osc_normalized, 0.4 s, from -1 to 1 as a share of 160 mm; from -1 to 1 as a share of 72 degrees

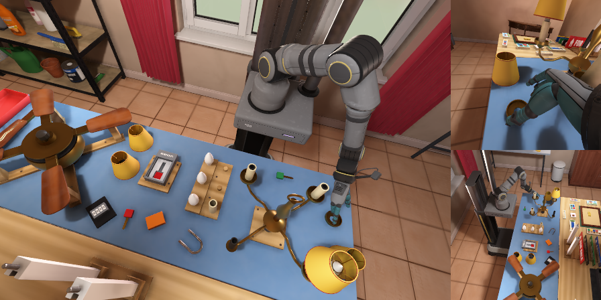R 384 343 828, 31 48 -82, 83 -55 0, 52, tips 12 -5 104, 13 83 105, 6 37 62. Base. Camera 704 -23 1511, -54 -10 -83, -27 96 6

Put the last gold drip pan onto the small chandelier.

[0.001, 0.002, -0.251, 0.000, 0.000, 0.000, -0.28, 0.000, 0.000, 0.000, 0.000, 0.000, 0.000, 0.000, 0.000, 0.000, 0.000, 0.000, 0.000]
